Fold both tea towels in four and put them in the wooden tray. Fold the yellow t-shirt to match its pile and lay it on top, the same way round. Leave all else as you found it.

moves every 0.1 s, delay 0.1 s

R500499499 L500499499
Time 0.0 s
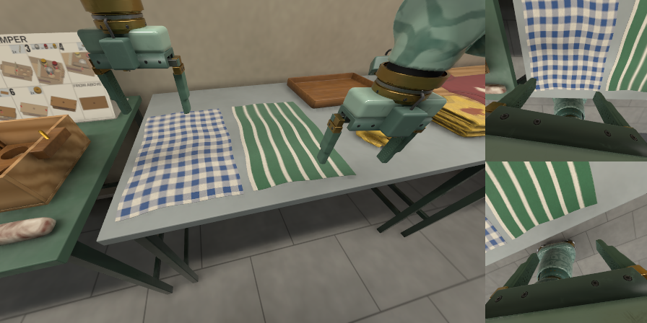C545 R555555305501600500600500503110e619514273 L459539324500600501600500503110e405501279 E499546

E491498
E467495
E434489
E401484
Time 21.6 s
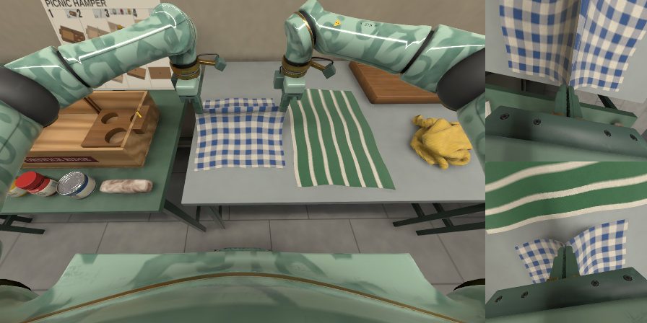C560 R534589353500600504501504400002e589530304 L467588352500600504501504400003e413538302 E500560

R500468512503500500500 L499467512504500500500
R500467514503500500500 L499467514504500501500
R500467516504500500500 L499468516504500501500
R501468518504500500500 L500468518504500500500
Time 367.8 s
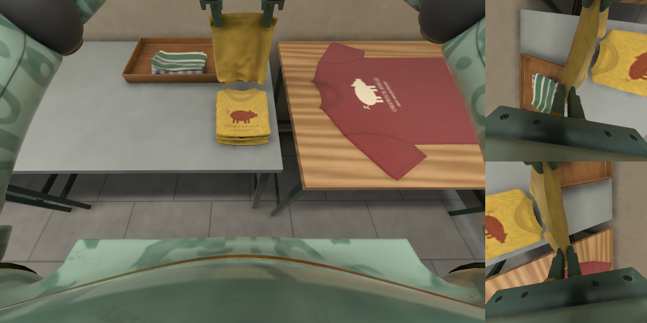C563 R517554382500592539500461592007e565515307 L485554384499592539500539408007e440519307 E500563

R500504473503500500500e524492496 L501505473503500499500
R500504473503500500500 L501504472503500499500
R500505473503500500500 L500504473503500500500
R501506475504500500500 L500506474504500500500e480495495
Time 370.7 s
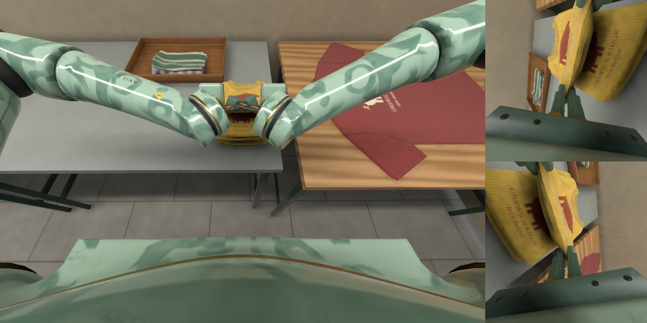C563 R517585336500558582500418558007e581524307 L485585338500558581500581442007e417535305 E500563

R500520490510500499500 L500520490510500500500
R500517492508500499500 L500517492509500500500
R500512494506500500500e491514502 L500512494506500500500
R500507496504500500500 L500506496503500500500
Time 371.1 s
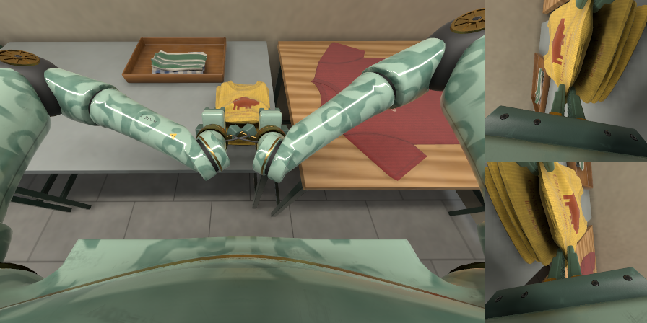C563 R517593332500547588500412547007e576533308 L486593334500547588500588453007e420544305 E500563

L499502498
hold
L500500500
hold
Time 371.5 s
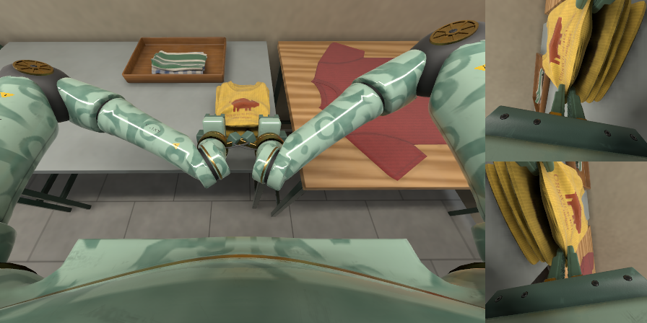C563 R517595331500545589500411545007e575534308 L485594334500546589500589454007e420545305 E500563

L500499500501500500500
hold
R500500498 L500500498
R500502495 L500502495
R500502495 L500502494
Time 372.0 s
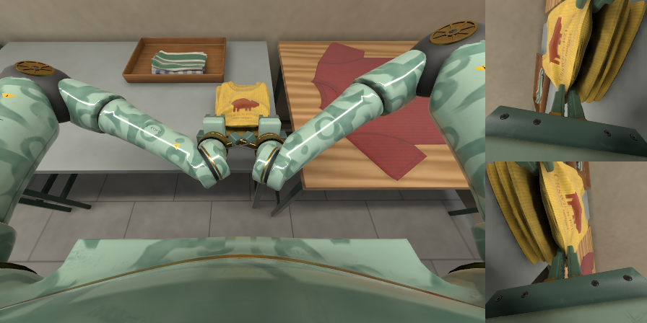C563 R517595330500545589500411545007e575535308 L485594333500545589500589455007e420546304 E500563

hold
R500499499
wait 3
R500499500500500500506 L500499500500500500506
R500499499 L500499499
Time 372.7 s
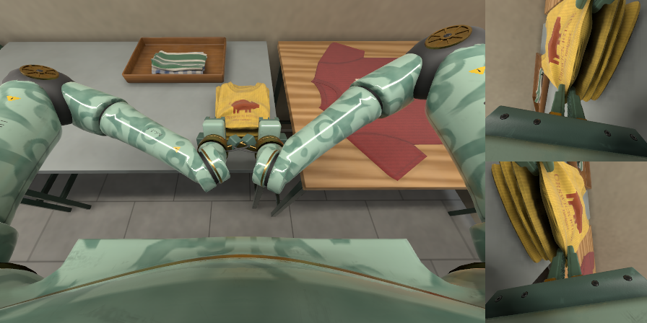C563 R517595330500546589500411546007e575535308 L486595332500545589500589455007e420547304 E500563

R500499499501500500504 L500499499500500500507e502497501
R500499499 L500499499
R500499499500500500509 L500499499500500500509
hold
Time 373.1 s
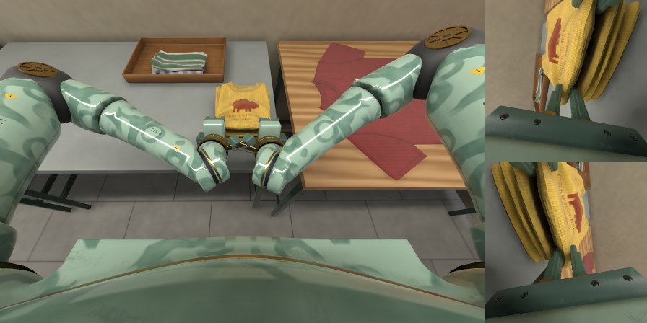C563 R517595330500545589500411545026e575536308 L486594332500545589500589455026e421546305 E500563

R500499500
L500500499
hold
hold
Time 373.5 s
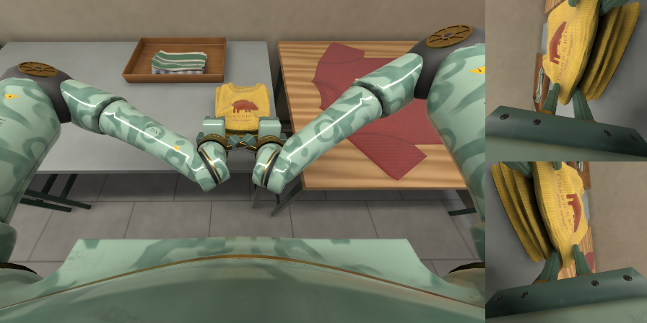C563 R517595330500545589500411545026e575535308 L485594332500545589500589455026e421546305 E500563

R500499492498500500500 L500499492498500500500
R500499484495500500500 L500499484495500500500
R500498478492500500500 L500498478492500500500
R499498477489500500503 L500497477489500500504
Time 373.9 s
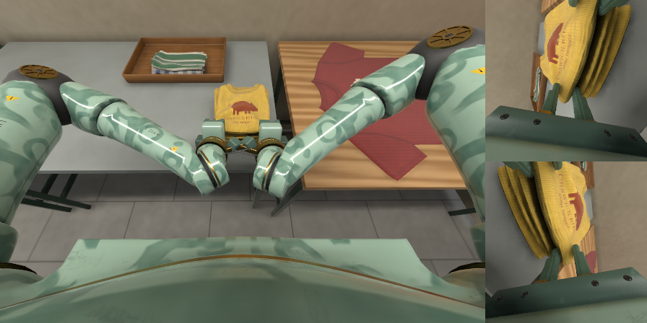C563 R517594324500552586500414552026e575536308 L486594326500551586500586449026e420548304 E500563

R501496482487500500500 L498495482487500500500
R504492489486500500508 L497492488486499501510
R507486494486501500500 L494487493486499501500
R510481497486501500507 L491482496486500500506
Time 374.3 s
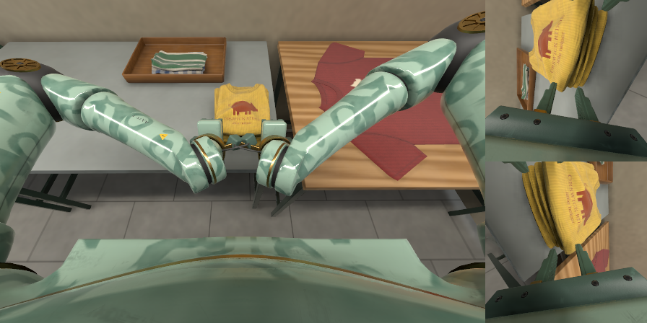C563 R519591318500568573500427568036e581530307 L484590320499568573500573432036e417542304 E500563

R511478497486500501500 L488480497487500500500
R511478498487500501508 L488479499487500500509
R513480500488500500500 L488480501488500500500
R514480502488500500508 L486480503488500500508
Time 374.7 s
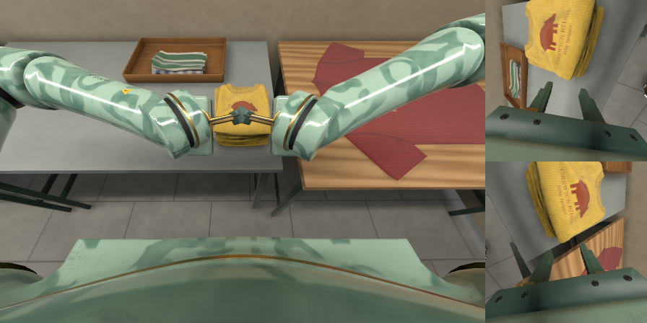C563 R523583318500580560500440580051e590523304 L479582320500580560500560420051e410535302 E500563

R515480504488500500500 L485480504488500500500
R516480506488500500508 L484480505489500500508
R518480508488500500500 L483480507489500500500
R518481509489500500503 L482480509489500500503
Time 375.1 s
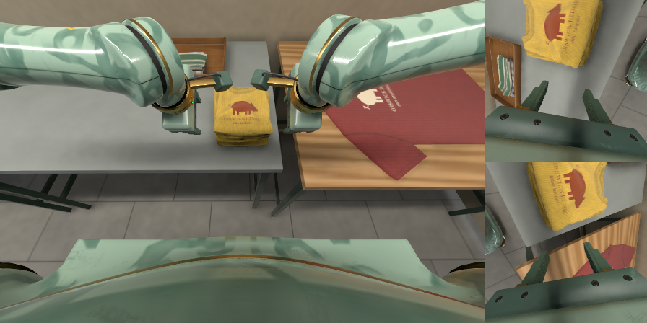C563 R531573320500590543500457590067e604517296 L472573322500590543500543410067e399527296 E500563

R514485508492500500500 L486485508492500500500
R510490505495500500500 L490490505495499500500
R505495503 L495495502
R502498501
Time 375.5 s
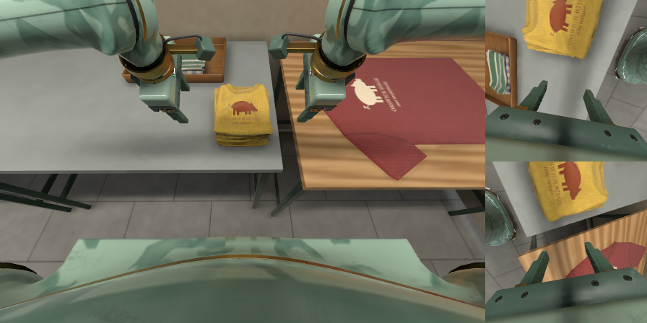C563 R536568323499594535499465594070e608516293 L467568324500594534501534406070e396525293 E500563

R500499500500501500500
hold
R500500499500500500500
hold
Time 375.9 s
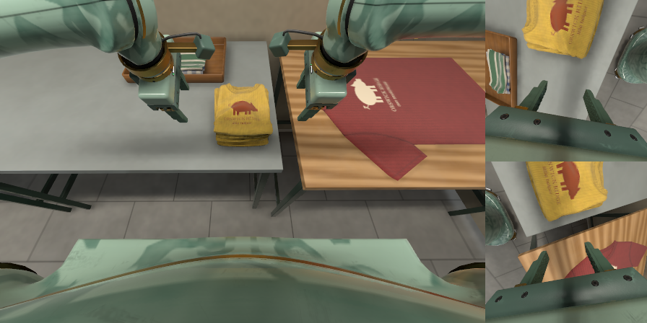C563 R536568323500594534500466594070e608516293 L467568324500594535501535406070e396525293 E500563

hold
hold
hold
hold
